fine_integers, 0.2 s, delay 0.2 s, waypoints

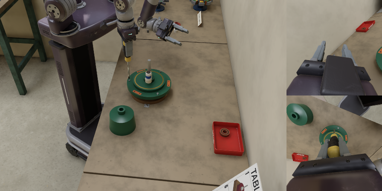R 340 -107 247, 0 2 -100, -85 53 1, 30. L 449 173 214, 100 -4 -7, -7 -76 -65, 56. Base. Camera 1014 -917 944, -44 60 -67, 81 59 -1
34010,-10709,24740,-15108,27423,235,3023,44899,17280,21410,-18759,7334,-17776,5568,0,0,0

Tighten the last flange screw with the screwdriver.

40399,-13437,24674,-22896,21351,189,2061,44909,17291,21316,-18746,7338,-17826,5568,12,-19,-1
